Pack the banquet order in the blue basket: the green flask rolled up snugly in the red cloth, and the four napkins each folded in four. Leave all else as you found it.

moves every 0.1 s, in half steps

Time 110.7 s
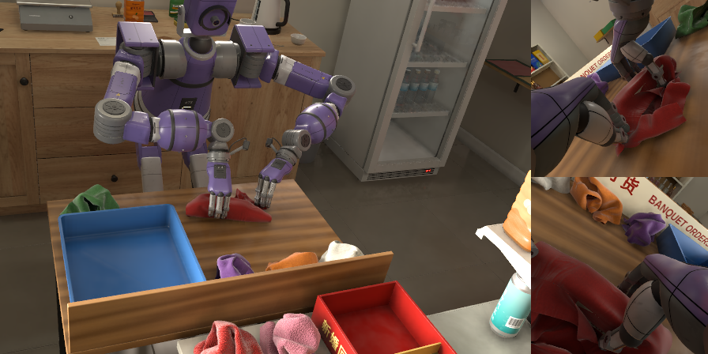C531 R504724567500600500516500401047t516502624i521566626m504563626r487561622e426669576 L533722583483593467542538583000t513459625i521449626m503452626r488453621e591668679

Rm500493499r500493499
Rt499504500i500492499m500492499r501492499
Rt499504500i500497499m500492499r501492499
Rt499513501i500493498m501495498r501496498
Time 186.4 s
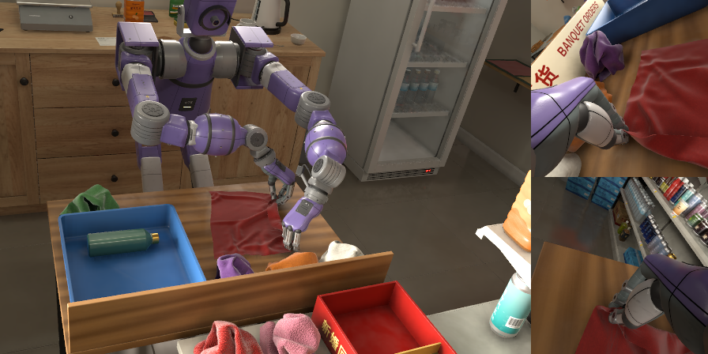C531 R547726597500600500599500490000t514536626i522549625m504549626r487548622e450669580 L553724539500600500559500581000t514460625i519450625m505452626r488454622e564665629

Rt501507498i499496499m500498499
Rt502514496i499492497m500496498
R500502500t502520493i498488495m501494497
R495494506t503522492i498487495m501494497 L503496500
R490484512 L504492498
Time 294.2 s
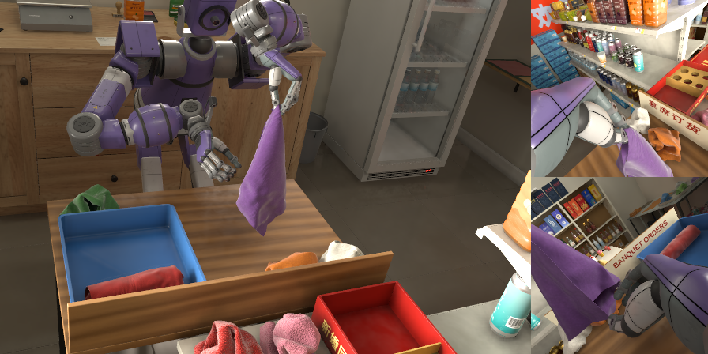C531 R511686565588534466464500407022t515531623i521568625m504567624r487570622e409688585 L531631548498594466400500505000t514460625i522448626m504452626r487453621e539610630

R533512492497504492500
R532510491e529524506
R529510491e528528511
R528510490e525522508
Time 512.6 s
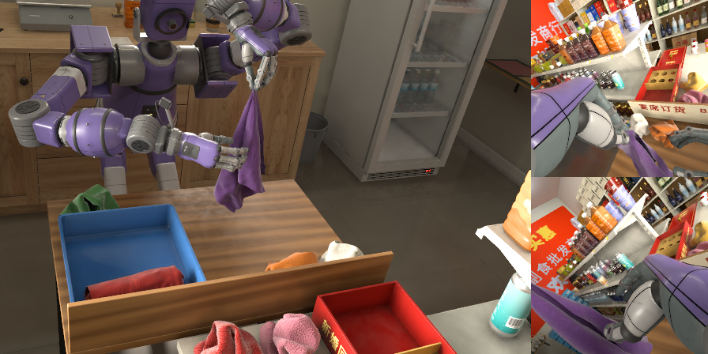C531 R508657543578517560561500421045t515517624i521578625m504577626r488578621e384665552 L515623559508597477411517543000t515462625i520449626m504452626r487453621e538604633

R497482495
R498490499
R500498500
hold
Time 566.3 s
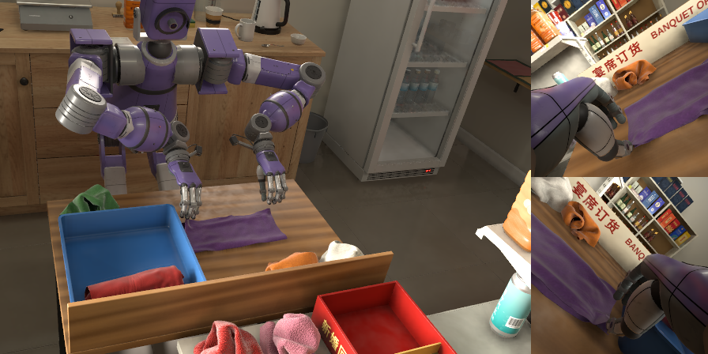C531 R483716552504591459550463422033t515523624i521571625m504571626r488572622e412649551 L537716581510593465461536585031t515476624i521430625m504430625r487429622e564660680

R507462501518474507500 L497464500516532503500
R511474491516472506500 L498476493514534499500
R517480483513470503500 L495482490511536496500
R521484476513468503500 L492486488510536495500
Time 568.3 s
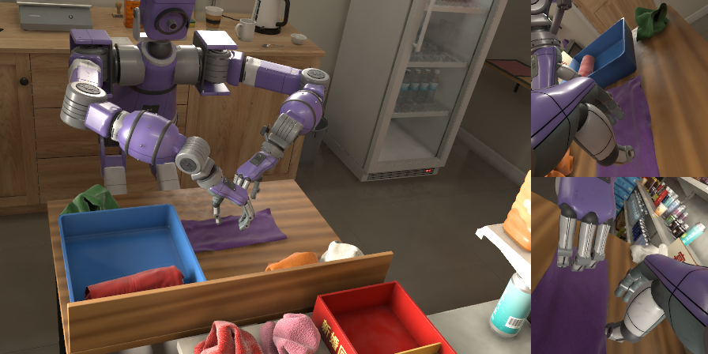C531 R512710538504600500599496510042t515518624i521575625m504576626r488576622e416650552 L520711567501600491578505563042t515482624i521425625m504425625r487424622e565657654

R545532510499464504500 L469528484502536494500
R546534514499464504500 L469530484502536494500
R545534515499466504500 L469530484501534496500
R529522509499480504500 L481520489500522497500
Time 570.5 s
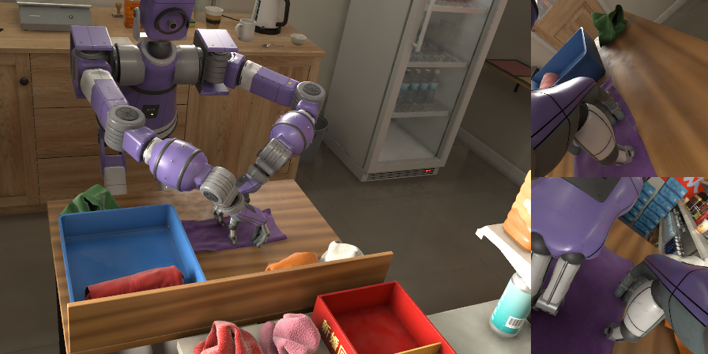C531 R523726541500600500593500537042t515518624i521575625m504575625r488576622e437666561 L512726564503600492593500538042t515482624i521425625m504425625r487424622e561663641

Rt500505500i500495500m500495500r500495500 L497504497t500495500i500505500m500505500r500506500
Rm500495500r500495500 L494504498
Rt500505500i500496500m500495500r500495500 L493504496t500496500i500505500m500505500r500506500
Rt500504500i500495500m500495500r500495500 L494504498t500497500i500505500m500505500r500506500
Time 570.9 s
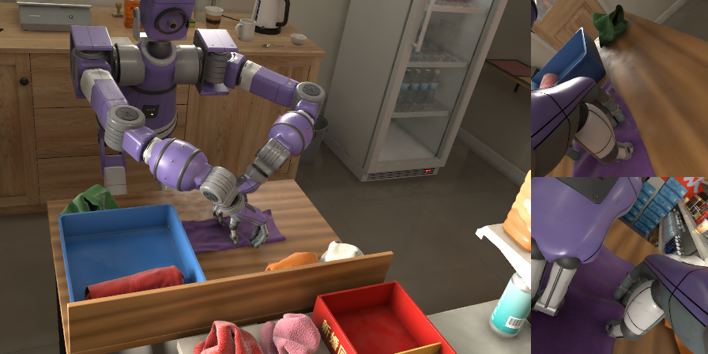C531 R523726541500600500593500537032t515522624i521571625m504569625r488569622e437666561 L511726563503600491593500538031t515477624i521431625m504431625r487431622e561663640

Rt500504500m500495500r500495500 L494502495i500505500m500505500r500506500
Rt500505500i500495500m500495500r500495500 L494502495t500497500i500505500m500505500r500506500e498494493
Rt500505500i500495500m500495500r500495500 L494504495t500497500i500505500m500505500r500506500e498494493
Rt500505500i500495500m500495500r500495500 L493502496t500497500i500504500m500505500r500506500
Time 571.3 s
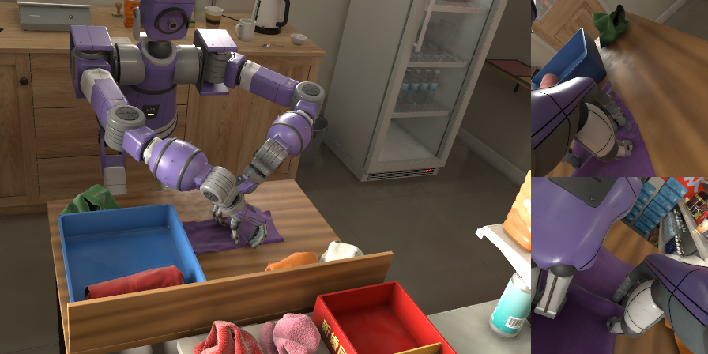C531 R523726541500600500593500537021t515527625i521564625m504562626r488563622e437666562 L509726562503600491593500538021t515473624i521437625m504437625r487439622e560662639

Rt500505500i500495500m500494500r500495500 L493502496t500496500i500504500m500505500r500506500
Rt500506500i500495500m500494500r500495500 L493504496i500504500m500505500r500506500
Rt500506500i500495500m500494500r500495500 L493502496t500496500i500503500m500505500r500506499
R499504502t500506500i500495500m500494500r500495500 L494502498t500496500i500503500m500505500r500506499
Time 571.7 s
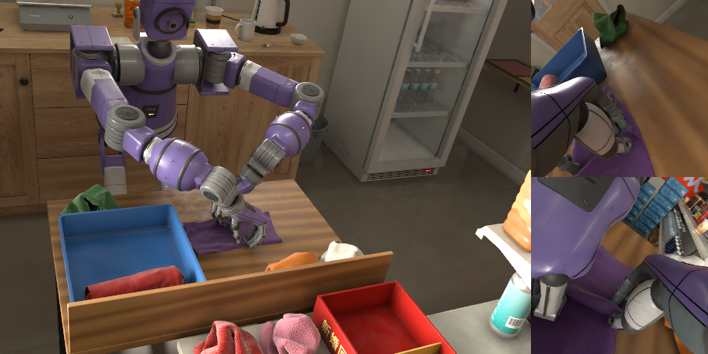C531 R523726541500600500593500537010t515532625i521558625m504556626r488557622e437666562 L508726562504600492593500538011t515469624i521443625m504444625r487447622e560663637

Rt500507499i500495500m500494499r500495500 L497502497t500496500i500502501m500505500r500506500
Rt500508499i500495500m500493499r500494500 Lt500496500i500502501m500505500r501505500
Rt501503499i500494500m500493499r500494500 Lt500495500i500503501m500505500
Ri500494500r500494500 Lt500495500i500504500m500505500
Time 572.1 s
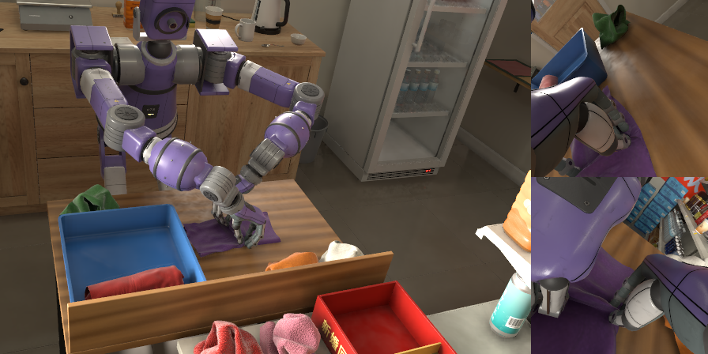C531 R523726541500600500593500537001t515535625i521553626m504549626r488550622e437665561 L507726562504600492593500538002t515465625i521447626m504450626r488453621e560663637

Ri500493498 Lt500494500i500505499m500505500r500501500
Rt501507498i500496498 Lt500494500i500506499
Rt501514496i499495498m501497498 Lt500493500
Rt502521494i499492497m501494497
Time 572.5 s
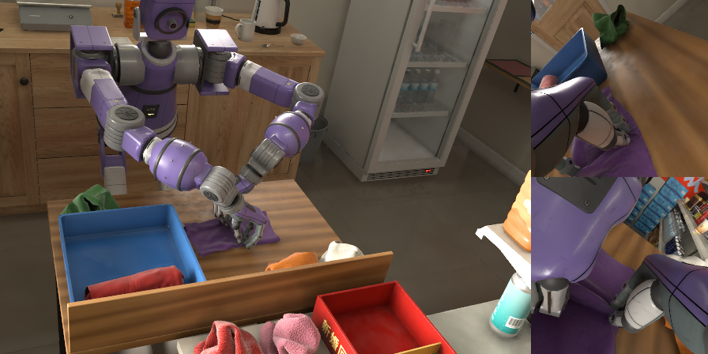C531 R523726541500600500593500537000t515534625i521549625m504549626r488547622e437666561 L507726562504600492593500538000t515463626i521450625m503452626r488453622e560662637

Rt502522493i499492496 Lt501490497i500504499m501503498
Lt501483494i499508497m501505497
Ri499489495 Lt502478491i499511495m501506496
hold
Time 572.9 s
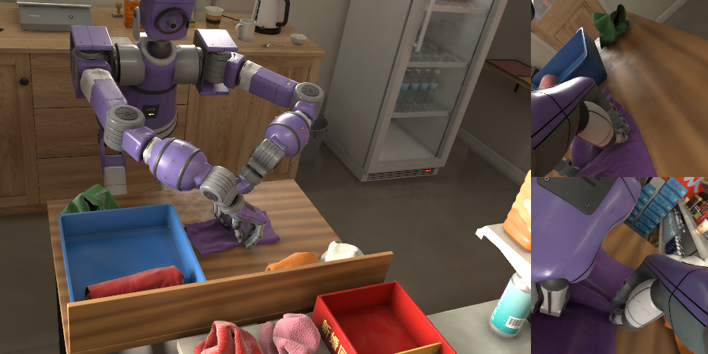C531 R523726541500600500593500537000t515536625i522551626m504549626r488547622e437665561 L507726562504600492593500538000t514458624i522452625m504454625r488453622e560663637

Lt503482493
hold
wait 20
R498498499 L502498501
R498492499 L503492503
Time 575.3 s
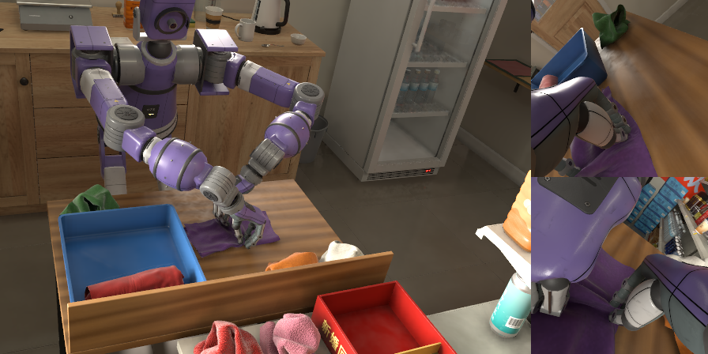C531 R523726541500600500593500537000t515536625i522551626m504549626r488547622e437665561 L507726562504600492593500538000t514457624i522452625m504453625r488453622e560662637

R497486497 L504486501
R496482499 L504482501
R496482499 L504480501
R496482499 L504480501
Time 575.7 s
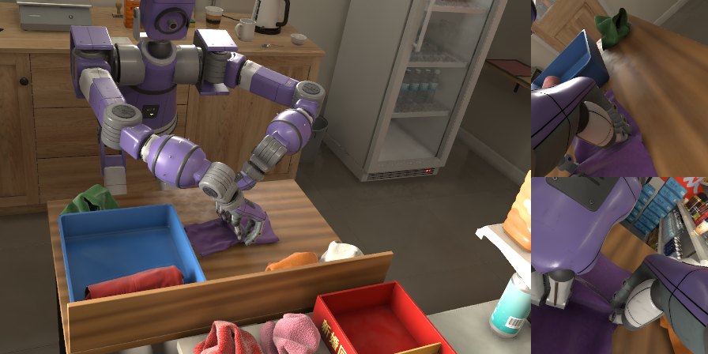C531 R522722541500600500593500537000t515537625i522551626m504550627r488547622e435664560 L508722562504600492593500538000t514457624i522451625m504453625r488453622e560661638

R496480499 L504478501
R494476498 L503478503
R496474499 L503476503
R496474499 L503474503
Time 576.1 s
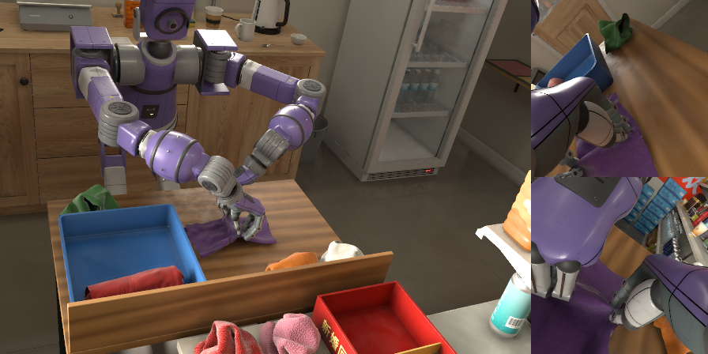C531 R521718540500600500593500537000t515537625i522551626m504550627r488547622e434661559 L509718562504600492593500538000t514457624i522451625m504453625r488453622e561660639

R496474499 L506472502
R494474498 L504474501e503482505
R497482500 L502482501t501496498i498501499m500498499r500496500
hold
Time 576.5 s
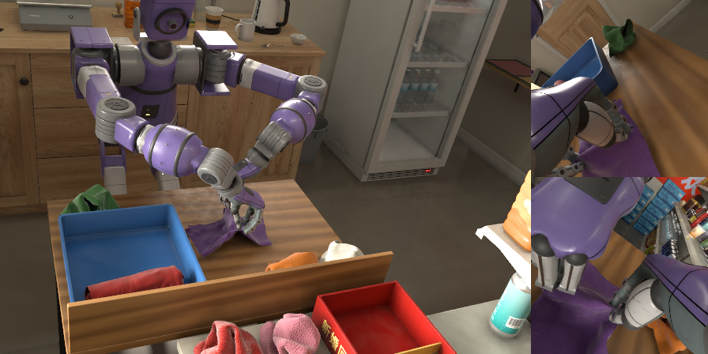C531 R520713540500600500593500537000t515537625i522551626m504550627r488547622e432659558 L510713563504600491593500538000t514457624i522450625m504452625r488452621e561657640

R500500500 Lt502493498i498504498
Lt501495499i499504499
Lt501497499i500503499
R500498500 L500498500i500503499
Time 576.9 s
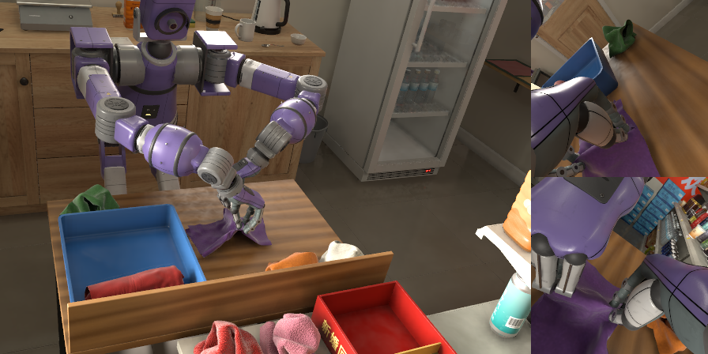C531 R520713540500600500593500537000t515537625i522551626m504550627r488547622e432659558 L510713563504600492593500538000t514457624i521449626m504450625r488449622e561657640

R500486500 L500488500t501498499
R498472499 L500474500t501497499
R497466497 L500466500i500502499
R498466499 L500464500
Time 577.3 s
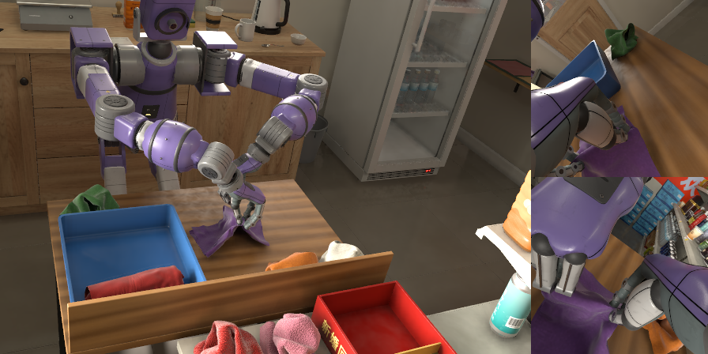C531 R520708540500600500593500537000t515537625i522551626m504550627r488547622e432656557 L510708563504600492593500538000t514458624i521449626m504450625r488449622e561655640

R500466500 L500466500
R500464500 L500466500
R498464499 L500466500
R498466499 L500466500
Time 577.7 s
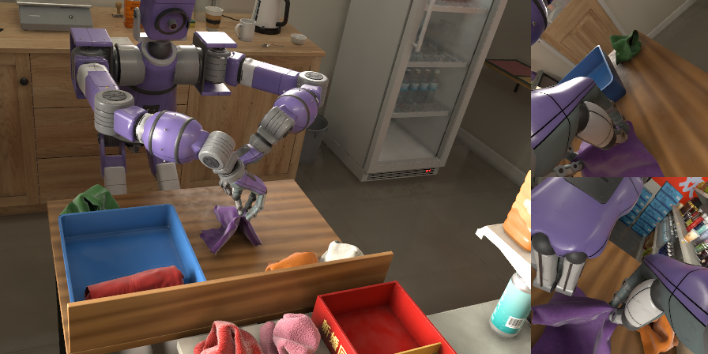C531 R520701540500600500593500537000t515537625i522551626m504550627r488547622e431653557 L510701563504600492593500538000t514458624i521449625m504450625r488449622e561653640

R500466500 L500464500
R502466501e503476503 L500466500
R500466500e500476503 L500466500
R500464500e503478503 L500464500
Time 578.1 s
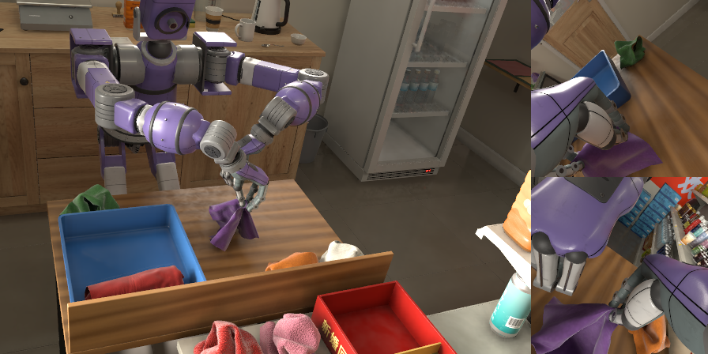C531 R520695540500600500593500537000t515537625i522551626m504550627r488547622e432648558 L510695563504600492593500538000t514458624i521449625m504450625r488449622e561650640

R500466500e502480504 L500466500
R500466500 L498468499
R500480500 L500480500
R500494500
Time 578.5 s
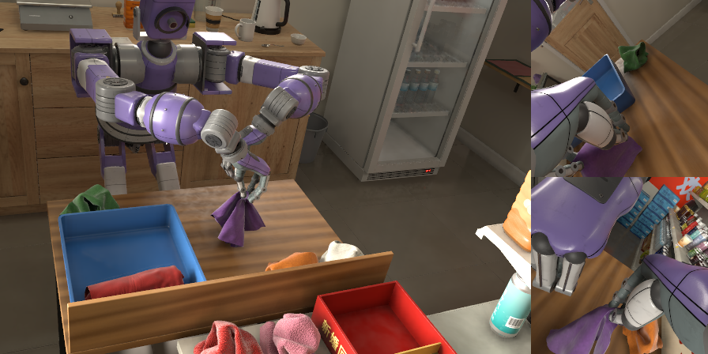C531 R520688540500600500593500537000t515537625i522551626m504550627r488547622e432645558 L510688563504600492593500538000t514458624i521449625m504450625r488449622e561648640

hold
hold
Lt501498499
hold
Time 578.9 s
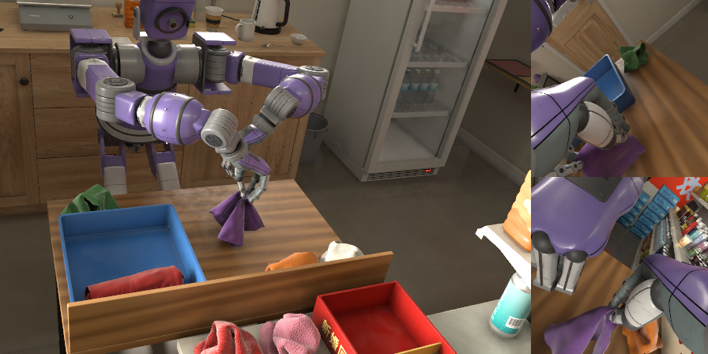C531 R520688540500600500593500537000t515537625i522551626m504550627r488547622e432645558 L510688563504600492593500538000t514458624i521449625m504450625r488449622e561648640

hold
hold
hold
hold
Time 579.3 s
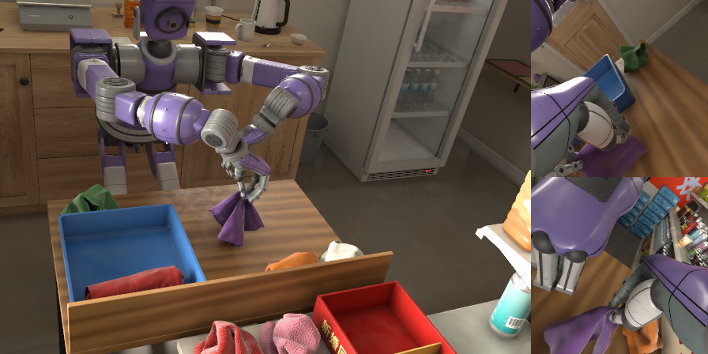C531 R520688540500600500593500537000t515537625i522551626m504550627r488547622e432645558 L510688563504600492593500538000t514458624i521449625m504451624r488449622e561648640

hold
hold
hold
hold
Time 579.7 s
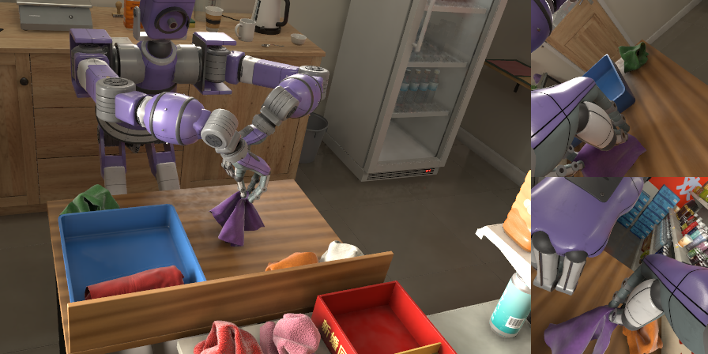C531 R520688540500600500593500537000t515537625i522551626m504550627r488547622e432645558 L510688563504600492593500538000t514458624i521449625m504451624r488449622e561648640

hold
R501492498500510500500 L497496513494500498500i500501499m500499500r500499500
R502486494500520503500 L494494529488500495500t500507501i501493502m500491502r499491501
R502482494500526503500 L493490536484500494500t500521501i502478502m499481502r499481501
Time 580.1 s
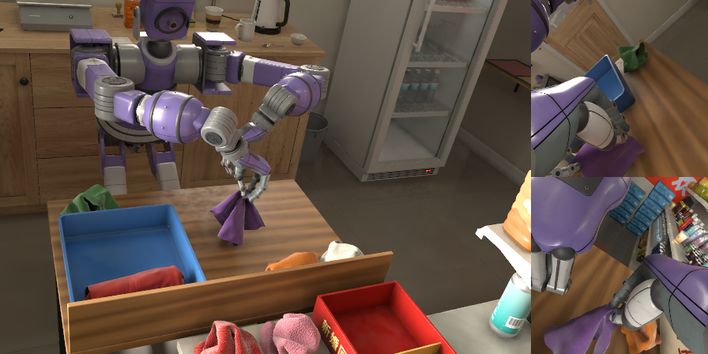C531 R520686539499600500595501531000t515537625i522551626m504550627r488547622e431644558 L509687565505599488593500538000t514459624i522447626m504448625r488447622e562648643

R502482494500528503500 L493490536484500494500t500528501i500470501m500473501r500478500
R502484494499528502500 L492492530485500495500t500522500i499479499r501479499
R502484494499526502500 L494494529485500495500m501488499r501489499
R502486494500526503500e494488500 L495494524487500494500r500494500e505494536
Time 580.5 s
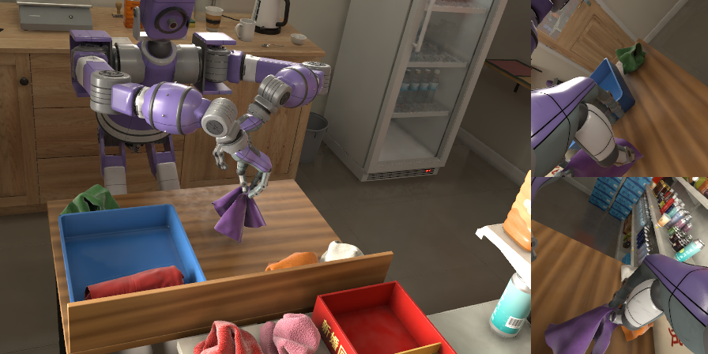C531 R520683538497600500599503512000t515537625i522551626m504550627r488547622e429640558 L508685572509597477593500538050t514486625i522420626m504422626r488421622e564648652

R504486495500528503500i498489496e496474505 L496494520485500493500i500499499
R503490497499528504500e496468507 L497496516485502493500t501500500i499500499m500499500
R501490496497528503500 L497496513485502495500
R501496498500526503500 L499498507487500497500
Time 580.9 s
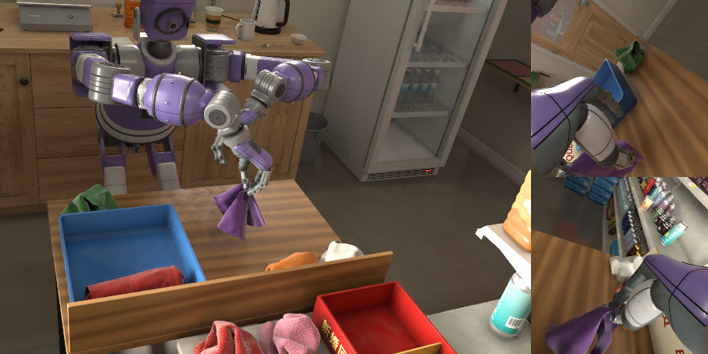C531 R521681537495600500600505495000t515537625i522551626m504550627r488547622e428635559 L508684575513594468593499537053t515487624i521419625m504420625r487420622e565647658

R503496497502526501500 L497498503490500496500
R501498498502526501500 L499498502491500495500
R500498497500528503500 L500498500491500495500
R500496497500528503500 L500498500490500496500
